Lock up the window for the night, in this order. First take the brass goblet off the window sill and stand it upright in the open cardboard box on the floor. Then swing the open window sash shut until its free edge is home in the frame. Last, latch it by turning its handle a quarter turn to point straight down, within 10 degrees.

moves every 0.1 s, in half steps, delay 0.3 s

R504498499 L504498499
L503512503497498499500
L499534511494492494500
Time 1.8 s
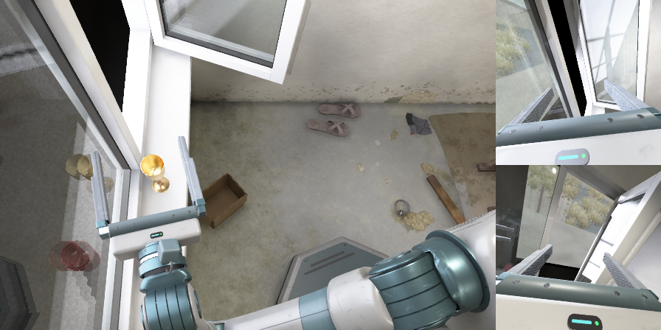C569 R580605394404507526523476594128e682667412 L469657318473507596596509526128e502733235

L497566524488486487500
L492596534482478483500
L490622543478474477500
L489636545476470476500
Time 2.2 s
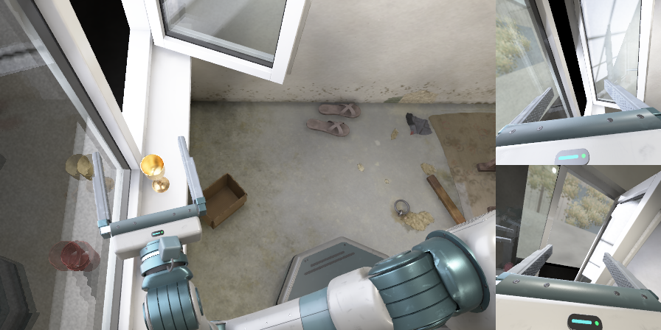C569 R580605394404507526523476594128e682667412 L468663320469512594595506530128e504735235

L492644547475468474500
L492648547473466473500
L494648546473466473500
L495648544473466473500
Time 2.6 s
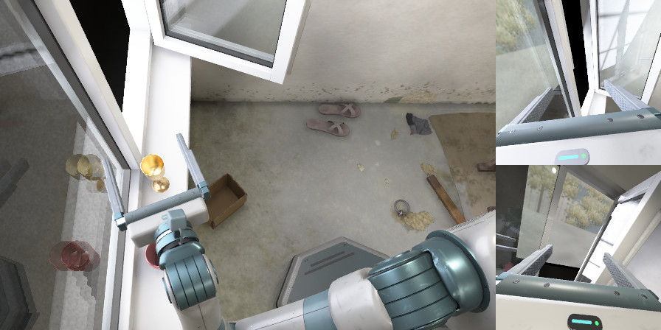C569 R580605394404507526523476594128e682667412 L466685328457529586589498545128e510741235

L497648543473466475500
L498648540473466475500
L500648540473466475500e530534562
L502648539473466475500e532534569
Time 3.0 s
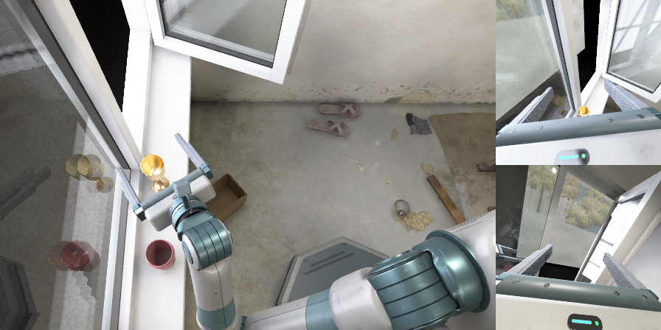C569 R580605394404507526523476594128e682667412 L465709335448547571579494562128e514746240

L504648539473466475500e517520555
L506646540474466477500e469478514
L507642536474466477500e420436485
L505638530474468479500e400416483
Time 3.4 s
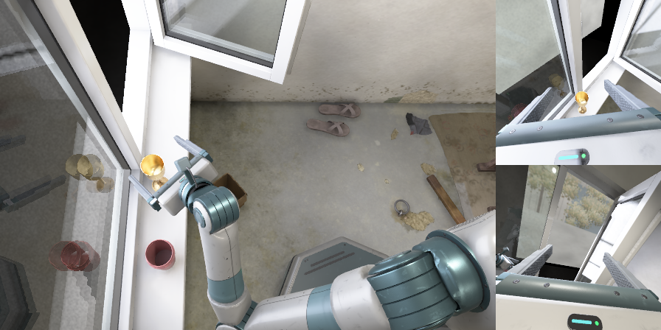C569 R580605394404507526523476594128e682667412 L464733342444564553565494576128e519751249

R503498495 L505620522478472482500e415426502
L503596516483478485500e443450518
L505562509488484489500e467472521
hold
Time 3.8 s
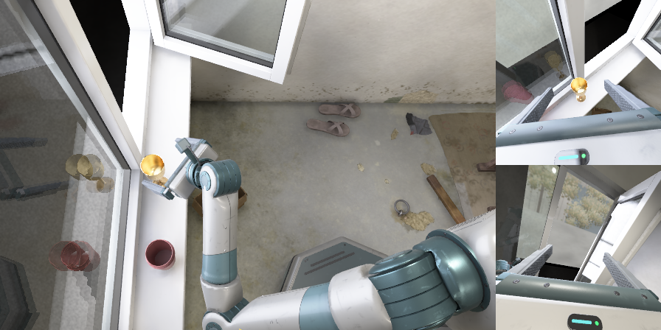C569 R580605394404507526523476594128e682667412 L465753347444575535551498586128e507741248

L504510501
hold
hold
hold
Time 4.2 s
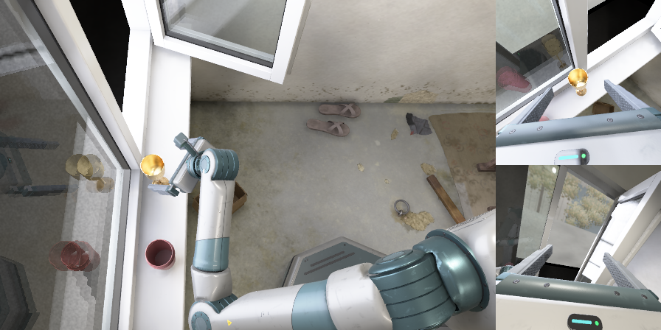C569 R580605394404507525523476594128e682667412 L465761348445579527545500589128e503738250

hold
hold
L506496498
L506494500
hold
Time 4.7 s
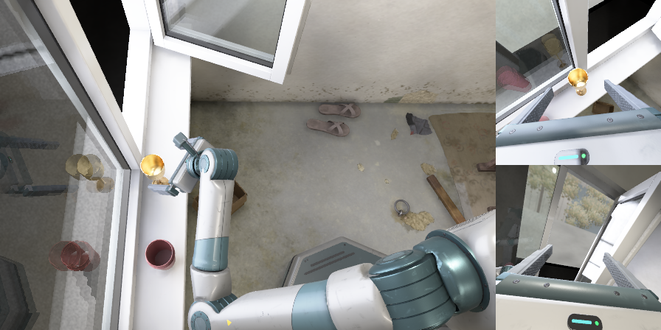C569 R580605394404507525523476594128e682667412 L465761348446579527545500589128e503738250

hold
hold
hold
L490516503500500500462
L476534510e493494498
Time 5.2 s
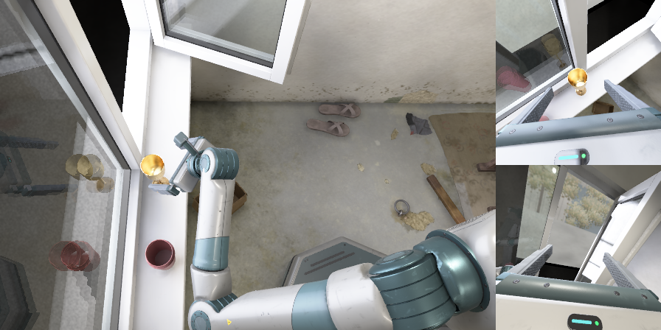C569 R580605394404507526523476594128e682667412 L466760349446579527545500589128e503738251

L456562520e489488499
L443578526e485484505
L442584529e487486511
L447576525e488490514
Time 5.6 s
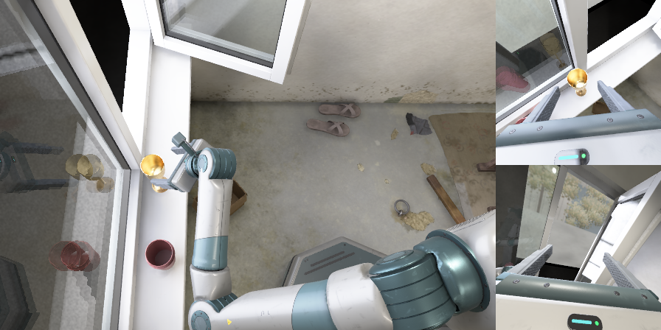C569 R580605394404507526523476594128e682667412 L461766351446579527545500589090e502737250

L456560520e490492514
L467546517e492494515
L482530510
L491514505
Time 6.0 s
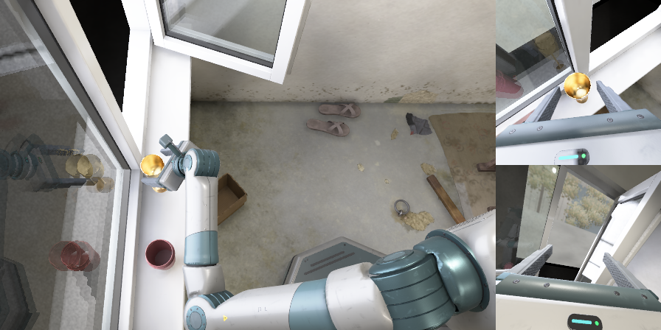C569 R580605394404507526523476594128e682667412 L452779355446579527545500589090e500735252

hold
L502498499501500502460
L502496499501500502460
L504496499500500500460
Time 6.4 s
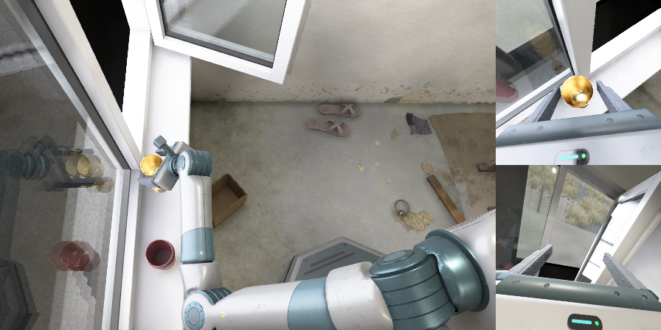C569 R580605394404507526523476594128e682667412 L451782356446579527545500589090e500734253

L502496499500500500490
L502496499500500500490
L501496497500500500490
hold
hold
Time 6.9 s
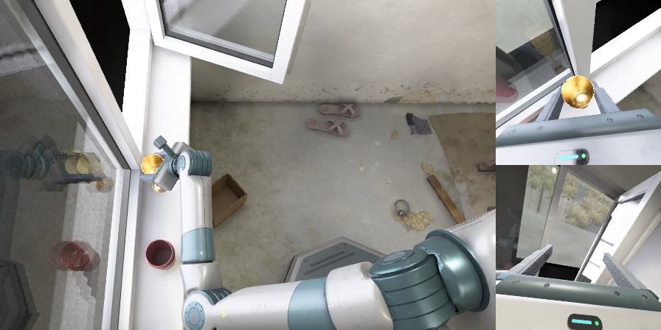C569 R580605394404507526523476594128e682667412 L451782356445579527545500589064e500734253

L504496499
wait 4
L508476500
L518458505
L545450522e493494525
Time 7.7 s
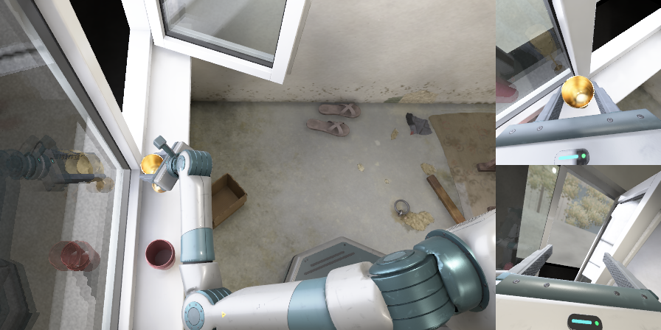C569 R580605394404507525523476594128e682667412 L451782356446579527545500589064e500734253

L576458543e489488543
L603474562500502500500e482480562
L620484573e478472576
L623494579e480470588
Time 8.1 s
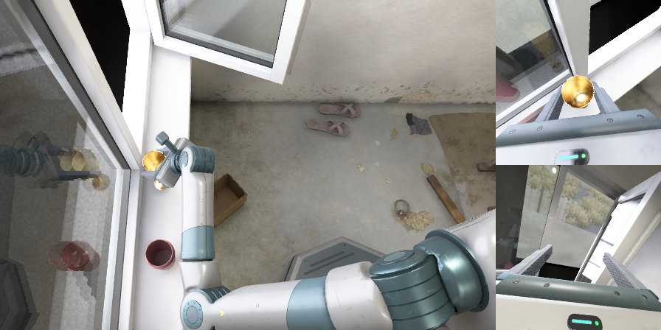C569 R580605394404507526523476594128e682667412 L456776358446579527545500589064e499733256

L624498581e485472599
L616508587e495476611
L605520593e508482619
L589534596e518486616
